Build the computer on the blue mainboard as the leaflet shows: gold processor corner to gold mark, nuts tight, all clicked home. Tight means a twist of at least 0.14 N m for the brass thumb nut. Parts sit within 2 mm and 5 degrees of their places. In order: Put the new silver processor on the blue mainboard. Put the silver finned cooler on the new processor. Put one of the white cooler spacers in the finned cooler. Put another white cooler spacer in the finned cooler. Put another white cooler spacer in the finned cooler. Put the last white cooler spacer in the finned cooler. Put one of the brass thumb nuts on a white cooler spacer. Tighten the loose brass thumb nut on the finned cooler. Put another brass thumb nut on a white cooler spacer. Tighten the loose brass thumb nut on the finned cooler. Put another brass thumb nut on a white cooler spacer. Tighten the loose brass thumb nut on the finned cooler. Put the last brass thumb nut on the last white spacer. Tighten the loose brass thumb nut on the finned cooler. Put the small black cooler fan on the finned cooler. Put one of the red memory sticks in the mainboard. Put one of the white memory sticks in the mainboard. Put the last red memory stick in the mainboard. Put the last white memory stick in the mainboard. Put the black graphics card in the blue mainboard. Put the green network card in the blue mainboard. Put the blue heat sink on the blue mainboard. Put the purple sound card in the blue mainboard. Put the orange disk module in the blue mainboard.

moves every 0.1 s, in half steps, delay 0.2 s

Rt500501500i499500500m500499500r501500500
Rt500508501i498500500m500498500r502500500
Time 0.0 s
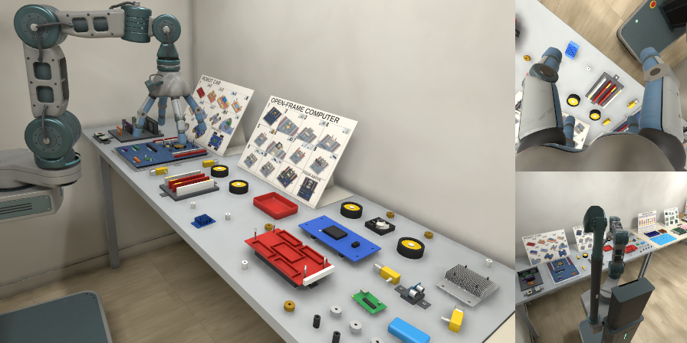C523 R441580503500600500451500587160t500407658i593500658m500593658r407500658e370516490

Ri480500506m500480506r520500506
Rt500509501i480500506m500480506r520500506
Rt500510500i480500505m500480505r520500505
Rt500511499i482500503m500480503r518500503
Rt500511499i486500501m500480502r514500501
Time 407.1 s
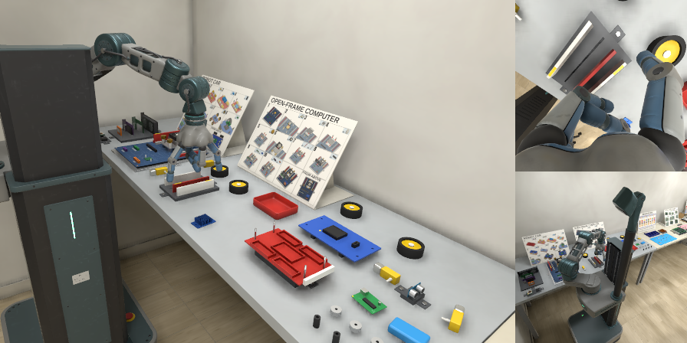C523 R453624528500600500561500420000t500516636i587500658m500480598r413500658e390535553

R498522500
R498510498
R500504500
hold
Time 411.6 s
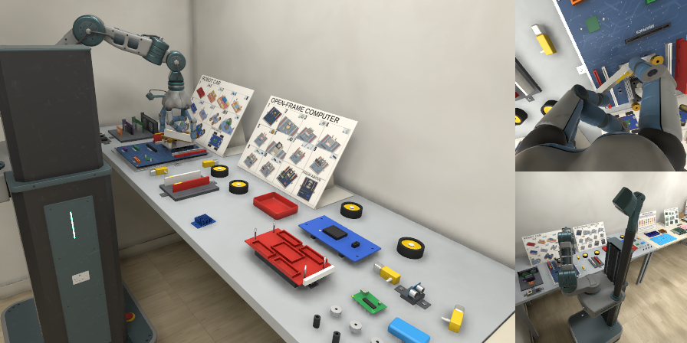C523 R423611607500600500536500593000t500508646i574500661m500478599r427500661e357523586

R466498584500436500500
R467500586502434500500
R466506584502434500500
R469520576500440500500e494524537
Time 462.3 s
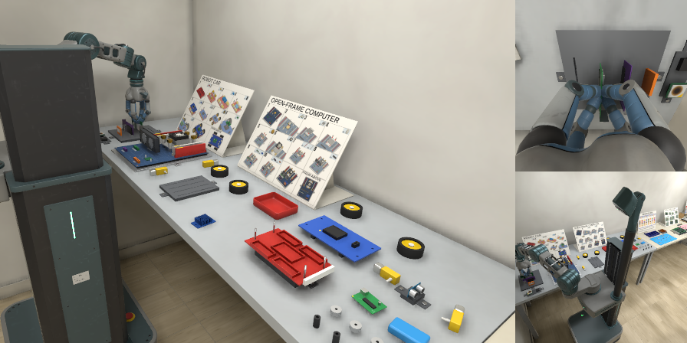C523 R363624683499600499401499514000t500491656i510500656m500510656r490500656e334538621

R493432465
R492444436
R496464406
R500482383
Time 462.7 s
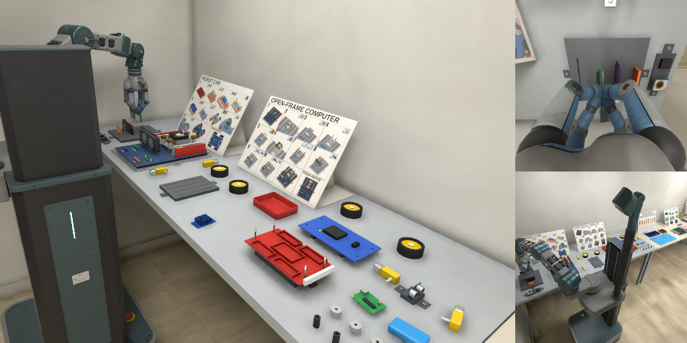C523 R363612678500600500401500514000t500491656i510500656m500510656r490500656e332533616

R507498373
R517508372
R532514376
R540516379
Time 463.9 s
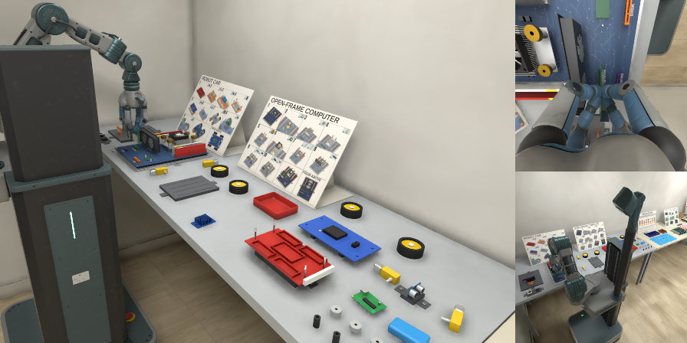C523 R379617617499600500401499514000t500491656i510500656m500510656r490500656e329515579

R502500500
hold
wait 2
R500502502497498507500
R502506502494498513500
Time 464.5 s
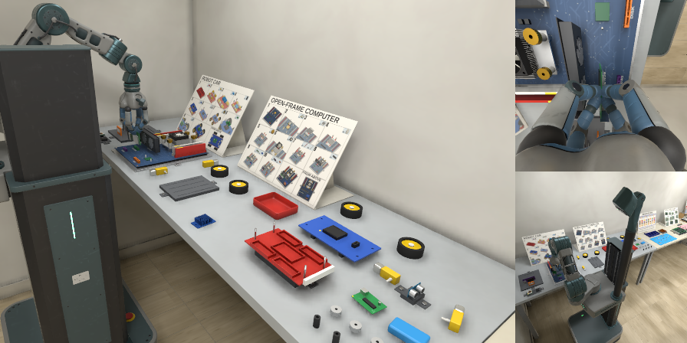C523 R379618617499600500401500514000t500491656i510500656m500510656r490500656e330516579

R504508501496498511500t500527481r540500464
R500508502
R498504500
R500502500
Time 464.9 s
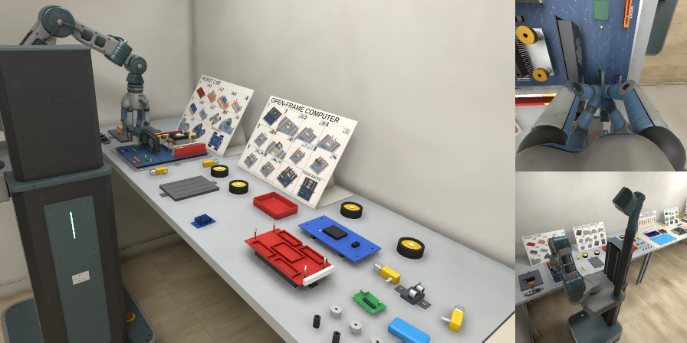C523 R379619617493600497401493512000t500491656i510500656m500510656r490500656e334518582

hold
hold
R500500500
hold
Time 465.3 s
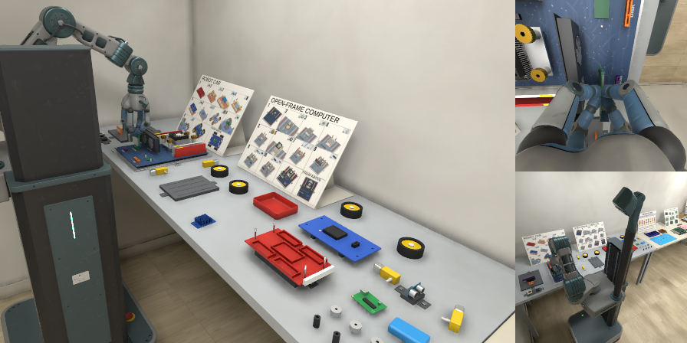C523 R379620617493600497401494512000t500491656i510500656m500510656r490500656e334518582

hold
R500502498
R500504498
R500506500
R500506500
hold
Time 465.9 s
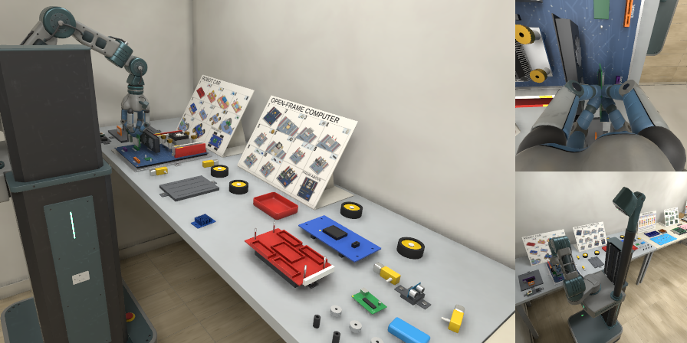C523 R379620617493600497401494512000t500491656i510500656m500510656r490500656e334518582

R500502498
R500504500
R500506500
R500508500
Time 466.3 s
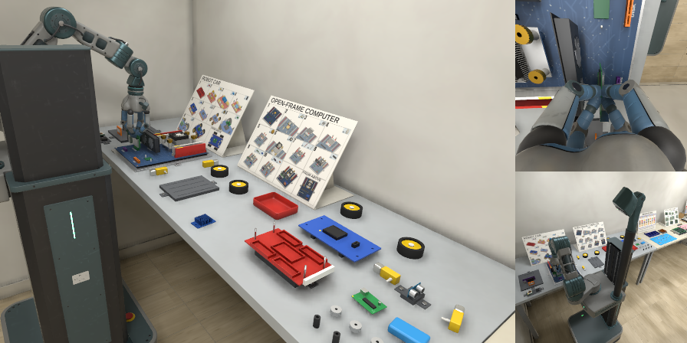C523 R379621617493600497401493512000t500491656i510500656m500510656r490500656e334518582

R500510500
R500512500
R500514500
R500516500
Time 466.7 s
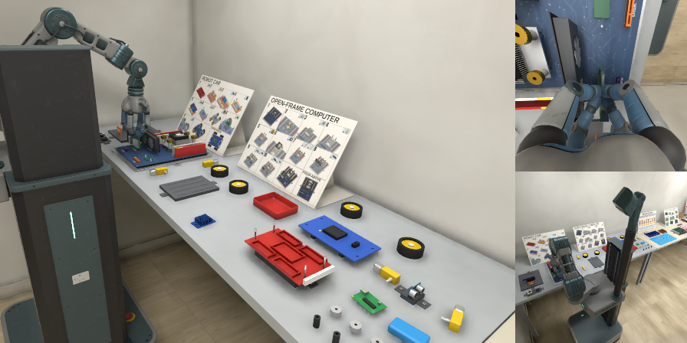C523 R379622617493600497401493512000t500491656i510500656m500510656r490500656e334519582

R500516500
hold
Rt500528479i461500466r539500465
R500512500
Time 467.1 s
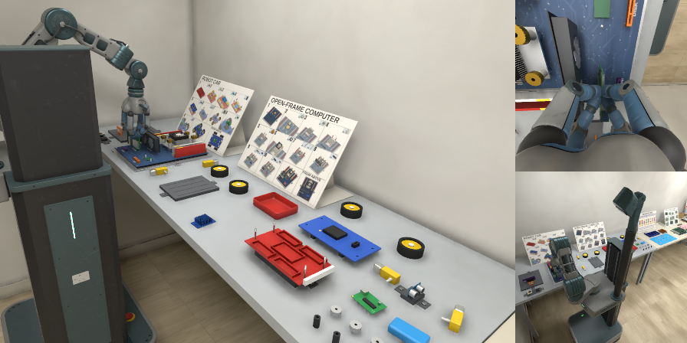C523 R379623616493600497401493512000t500491656i510500656m500510656r490500656e335519583

R500508500498500500500
hold
R500506500
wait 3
R500504500t500515491i478500485m500477485r522500485
R500500500t500501500i501500500m500500499r501500500
Rt500498500i502500500m500502500r498500500
R500500500t500496500i504500500m500504500r496500500
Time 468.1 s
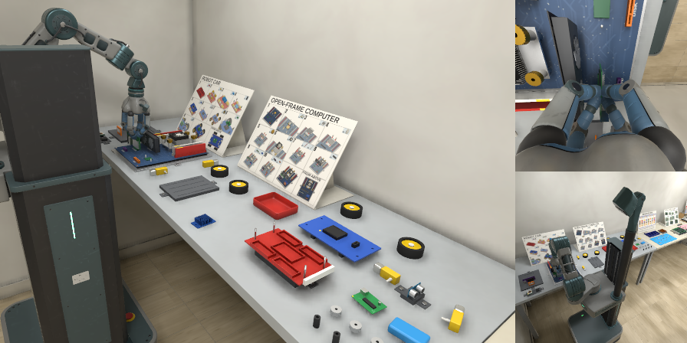C523 R379623617493600497401493512001t500490656i510500656m500510656r490500656e335519583

R500490500t500492500i507500500m500507500r493500500
R500476500t500491500i509500500m500509500r491500500
R500452500t500493501i508500501
R502436500500502500500t500497501i503500501m500504501r497500501
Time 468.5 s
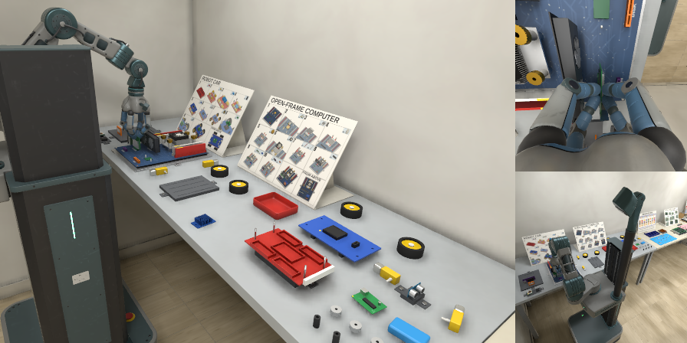C523 R379620616493600496401493512016t500482657i517500656m500517657r483500657e334518582

R514440496500508500500m500501501
R528456488500514500500
R549480478498524500500
R568498467498534498500
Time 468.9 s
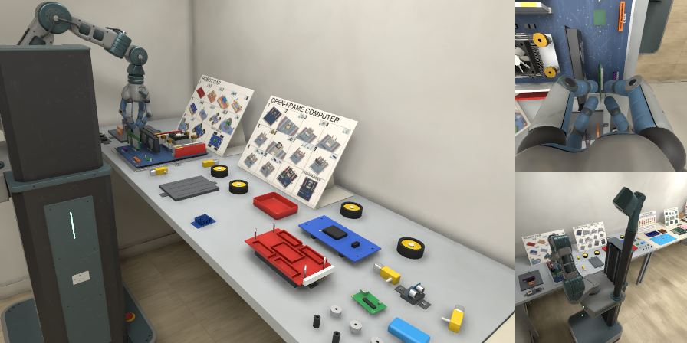C523 R382608615493600497402494518023t500479657i521500657m500521658r480500658e332514580

R580508457498544498500
R585510447497550496500e552520496
R584512441497552496500
R579510435497554496500
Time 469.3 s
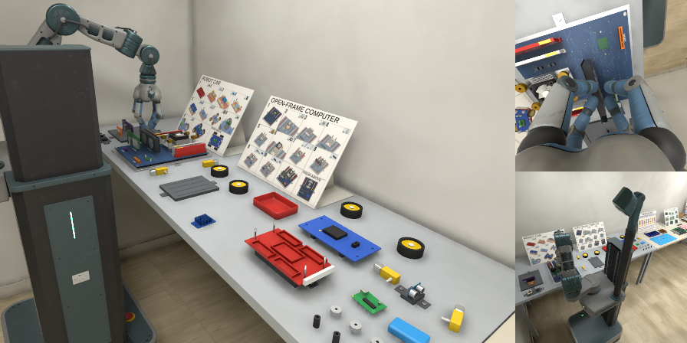C523 R398609606494600497412496547023t500479658i520500657m500521658r480500658e342517580

R577510432497554496500
R572510426497554496500
R567510423497554496500
R563512420499554496500
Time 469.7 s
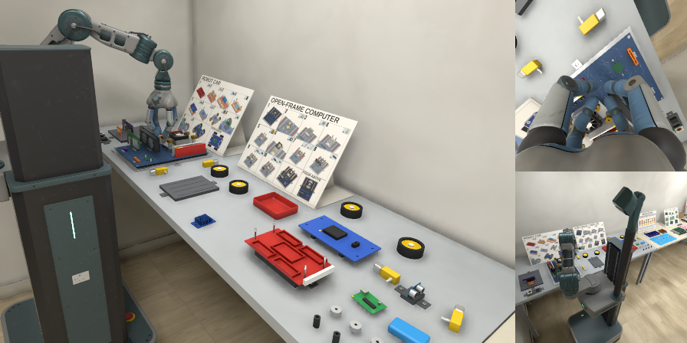C523 R413611594494600498434498575023t500479658i520500657m500521658r480500658e350519578

R558510418499554494500
R556510415497552496500
R553510413497552496500e540524472
R551512411499554496500e542522467
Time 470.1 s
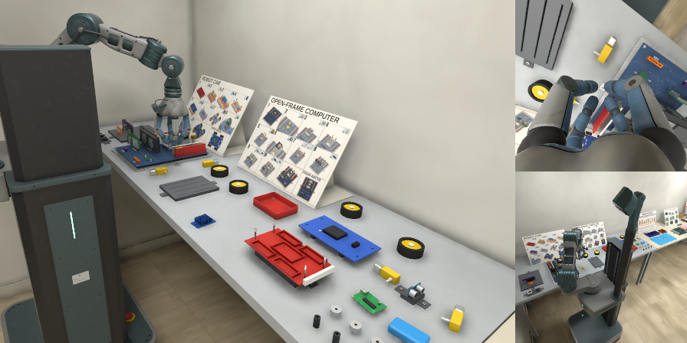C523 R426613576496600499469500595023t500479658i520500657m500521658r480500658e360521574

R545510410499554496500e542518467
R547510408499552496500
R545510408500552498500
R543510409500552498500
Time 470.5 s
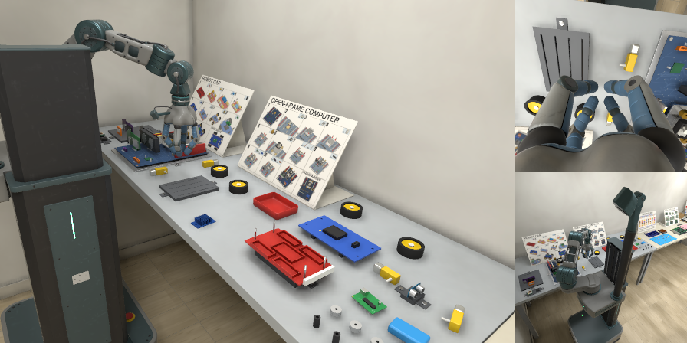C523 R438616554498600499513501599023t500479658i520500657m500521658r480500658e372527565

R541510411499550496500
R536510418499546496500
R528506433500536498500
R521504450500528498500
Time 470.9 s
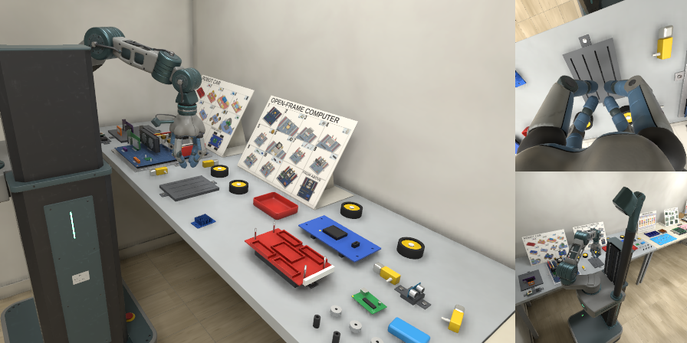C523 R446617537499600500545501589023t500479658i520500657m500521658r480500658e380530559

R514504470500518498500
R507502483500510498500
R503500493
hold
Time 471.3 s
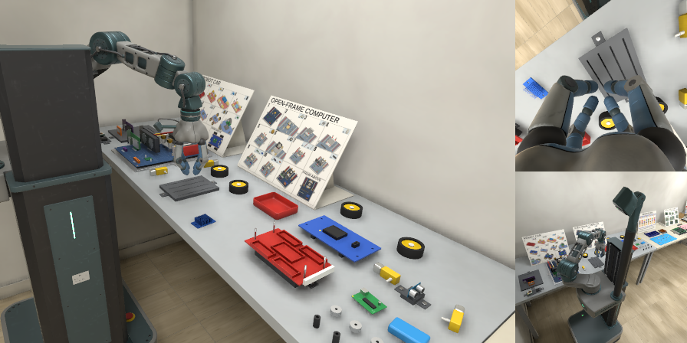C523 R450619527500600500561500579023t500479658i520500657m500521658r480500658e386533554

hold
R500500500 B496500497
B484500486
B469501473
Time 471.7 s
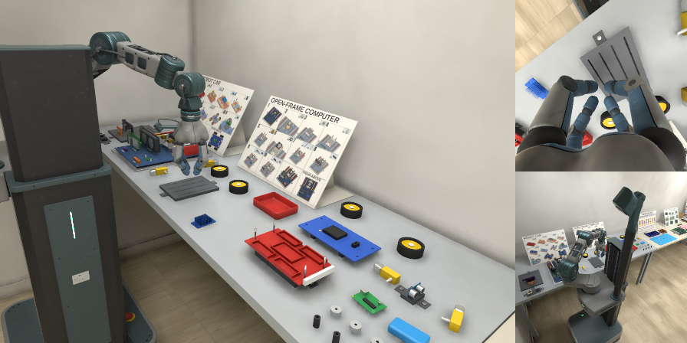C523 R450618526500600500562500579023t500479658i520500657m500521658r480500658e387533553

B457501463
R501500496 B451502460
B453502460
B461501467
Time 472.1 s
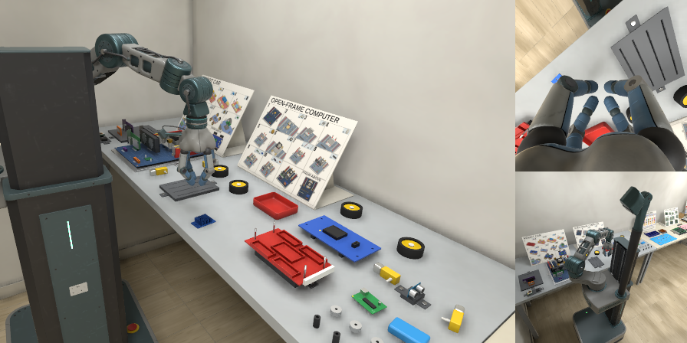C523 R460618500500600500570500572023t500479658i520500657m500521658r480500658e399533534

B475500481
hold
hold
R499500504
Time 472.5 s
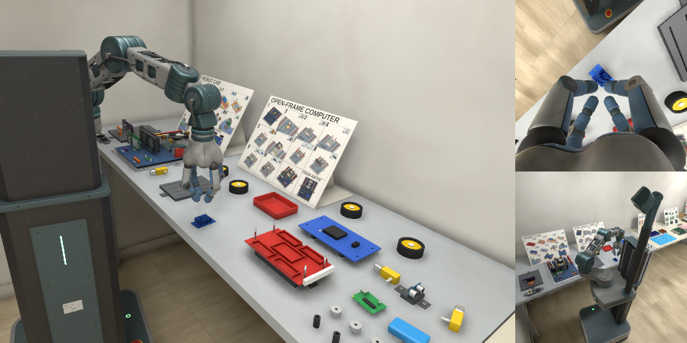C523 R465619483500600500574500567023t500479658i520500657m500521658r480500658e407533520

hold
hold
hold
R500506500
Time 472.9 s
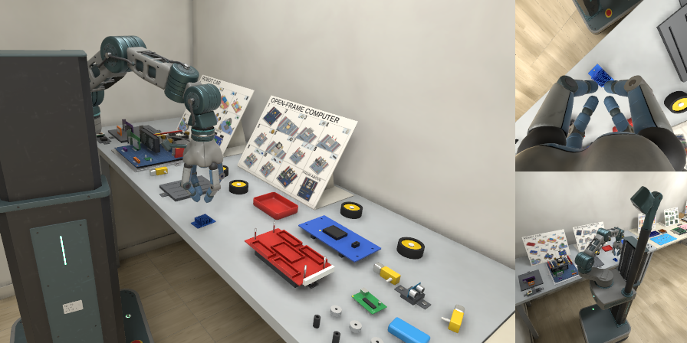C523 R465619483500600500574500567023t500479658i520500657m500521658r480500658e407533521

R500514498
R498522498
R497526496
R500522498
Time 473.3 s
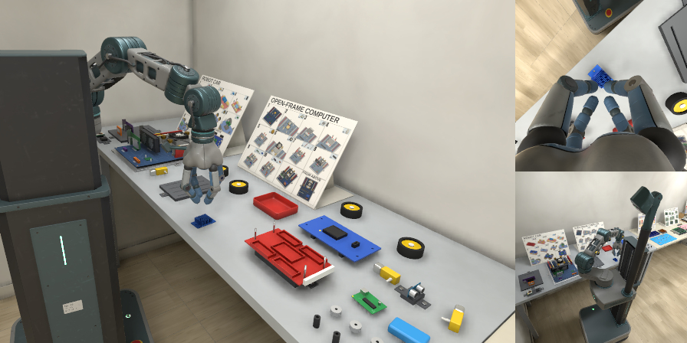C523 R465620483500600500574500567023t500479658i520500657m500521658r480500658e407534520

R500512498
R500506500
hold
hold
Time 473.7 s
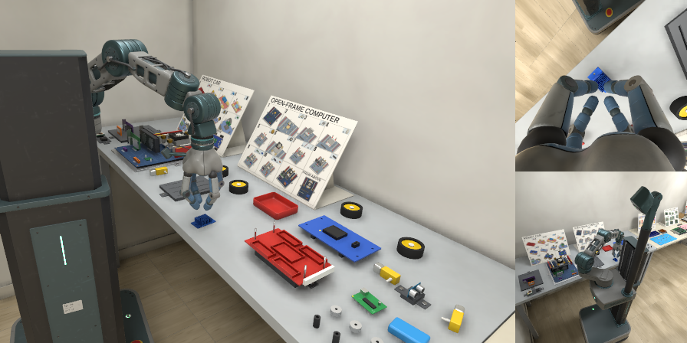C523 R465625483500600500574500567023t500479658i520500657m500521658r480500658e408536520

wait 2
R500512502t500488500i512500500m500512500r488500500
R500526502t500486500i514500500m500514500r486500500
R501542504
R500548502
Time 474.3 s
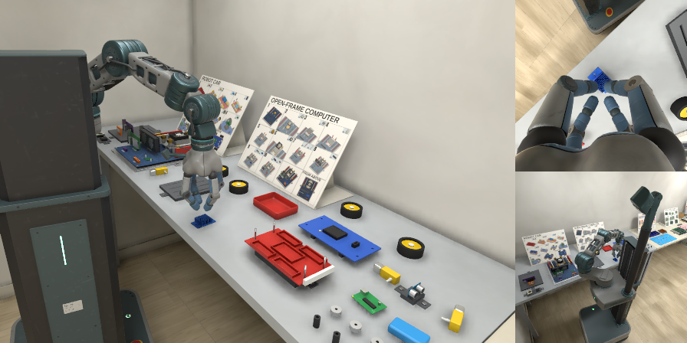C523 R465626483500600500574500567032t500474658i525500657m500525658r475500658e408537520

R500540502
R500522500
R500510500
hold
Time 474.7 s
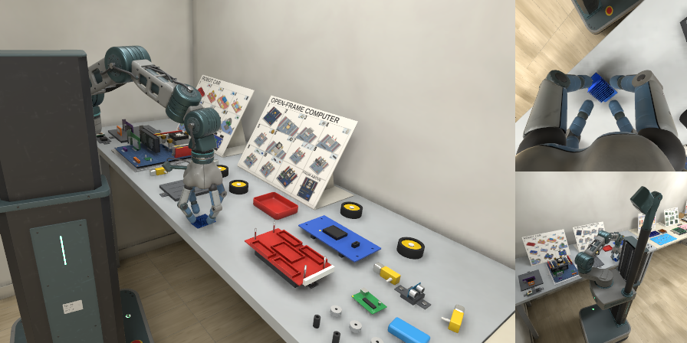C523 R465635483500600500574500567050t500465658i534500657m500534658r466500658e409540519

hold
hold
Rt500505500i496500500m500494500r506500500
hold
Rt500505500i496500500r506500500
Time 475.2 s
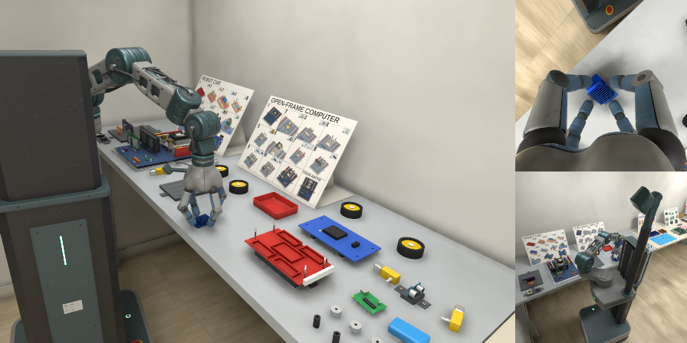C523 R465636483500600500574500567049t500466658i534500657m500534658r467500658e410541519

Rt500505500i496500500m500494500r506500500
Rt500505500i496500500m500494500r506500500
Rt500505500i496500500m500494500r506500500
Rt500505500i496500501m500497500r506500500
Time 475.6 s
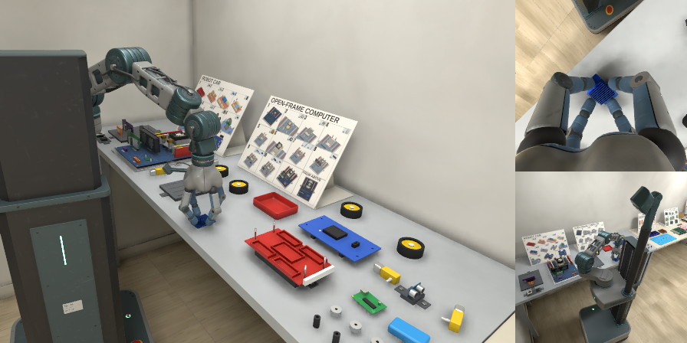C523 R465636483500600500574500567035t500473658i529500657m500527658r474500658e410541519

Rt500500499i499500500m500499499r501500499
Rt500508496i489500495m500487494r513500494
Rt500515492i478500489m500475487r524500487
Rt500521490i471500484m500468482r532500482
R500488500t500515494i479500490m500477489r523500488
